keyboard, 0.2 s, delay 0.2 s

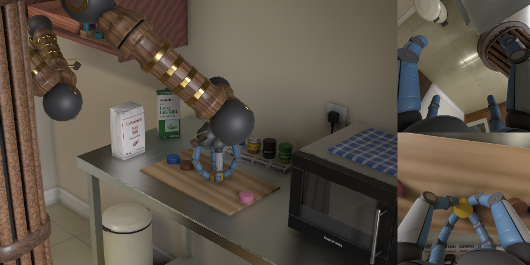R 57 960 1870, 0 100 0, -10 0 100, 38, tips 0 -29 177, 28 -1 177, 1 29 177, -29 0 177. L -514 825 2089, 0 100 0, 86 0 -52, 195, tips 0 110 179, 110 0 179, 0 -110 179, -110 0 179. Camera 988, 0 40 92, 100 0 0

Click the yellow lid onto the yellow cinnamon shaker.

R> d6 r14 w8 x16
